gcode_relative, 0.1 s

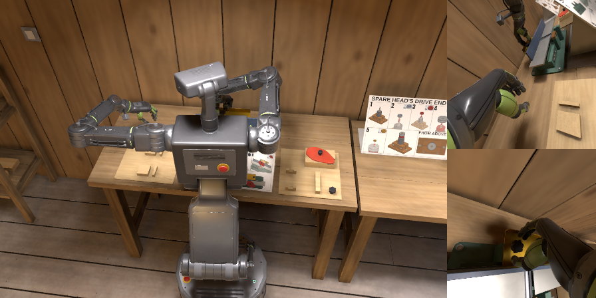R 500 -3 149, -4 0 -100, 87 -49 -4, 47, tips 16 15 124, 24 77 126, 7 78 125, -10 41 59, -21 39 54. L 402 352 168, 13 -23 -97, -48 84 -26, 24, tips 15 -27 124, 21 -66 126, 5 -66 125, -13 -67 121, -27 -68 110. Base. Camera -1079 -141 1501, 69 6 -72, 5 -100 -3

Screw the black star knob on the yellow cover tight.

T1 G91 G1 X-0.9 Y0.0 Z0.6 A0.5 B0.4 C11.9 S47.6
T2 G91 G1 X0.0 Y0.0 Z0.0 A0.0 B0.0 C0.0 S24.3
